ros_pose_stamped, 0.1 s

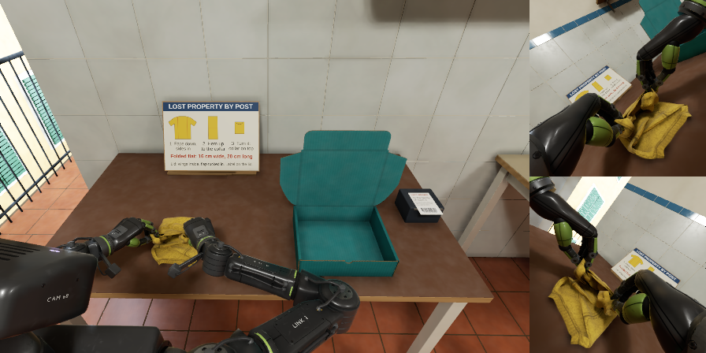R 488 -66 880, 48 29 -83, 71 43 56, 0, tips 16 48 121, 21 57 125, 5 54 124, -12 50 122, -27 53 109. L 486 61 878, 48 -28 -83, -71 42 -56, 0, tips 16 -48 121, 23 -58 126, 5 -51 123, -13 -50 122, -28 -52 109. Base. Camera -121 -309 1572, 80 2 -60, 2 -100 -1
right_pose: {position: {x: 0.4881, y: -0.0657, z: 0.8797}, orientation: {x: 0.470, y: 0.832, z: 0.256, w: 0.145}}
right_gripper: {position: 0.0000}
right_thumb: {thumb_x: 0.0159, thumb_y: 0.0477, thumb_z: 0.1209}
right_index: {index_x: 0.0213, index_y: 0.0574, index_z: 0.1252}
right_middle: {middle_x: 0.0046, middle_y: 0.0540, middle_z: 0.1243}
right_ring: {ring_x: -0.0124, ring_y: 0.0504, ring_z: 0.1219}
right_little: {little_x: -0.0275, little_y: 0.0528, little_z: 0.1094}
left_pose: {position: {x: 0.4863, y: 0.0608, z: 0.8783}, orientation: {x: -0.474, y: 0.830, z: -0.254, w: 0.146}}
left_gripper: {position: 0.0000}
left_thumb: {thumb_x: 0.0157, thumb_y: -0.0479, thumb_z: 0.1212}
left_index: {index_x: 0.0229, index_y: -0.0584, index_z: 0.1261}
left_middle: {middle_x: 0.0047, middle_y: -0.0515, middle_z: 0.1233}
left_ring: {ring_x: -0.0127, ring_y: -0.0495, ring_z: 0.1219}
left_little: {little_x: -0.0280, little_y: -0.0521, little_z: 0.1092}
base: {forward: 0.0000, left: 0.0000, turn_left: 0.000}

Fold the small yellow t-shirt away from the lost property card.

right_pose: {position: {x: 0.4806, y: -0.0660, z: 0.8683}, orientation: {x: 0.476, y: 0.825, z: 0.266, w: 0.150}}
right_thumb: {thumb_x: 0.0213, thumb_y: 0.0795, thumb_z: 0.0997}
right_index: {index_x: 0.0194, index_y: 0.0322, index_z: 0.1131}
right_middle: {middle_x: 0.0049, middle_y: 0.0441, middle_z: 0.1197}
right_ring: {ring_x: -0.0124, ring_y: 0.0503, ring_z: 0.1220}
right_little: {little_x: -0.0270, little_y: 0.0534, little_z: 0.1094}
left_pose: {position: {x: 0.4786, y: 0.0614, z: 0.8674}, orientation: {x: -0.479, y: 0.823, z: -0.263, w: 0.156}}
left_thumb: {thumb_x: 0.0216, thumb_y: -0.0793, thumb_z: 0.1000}
left_index: {index_x: 0.0195, index_y: -0.0319, index_z: 0.1134}
left_middle: {middle_x: 0.0051, middle_y: -0.0444, middle_z: 0.1186}
left_little: {little_x: -0.0279, little_y: -0.0520, little_z: 0.1092}
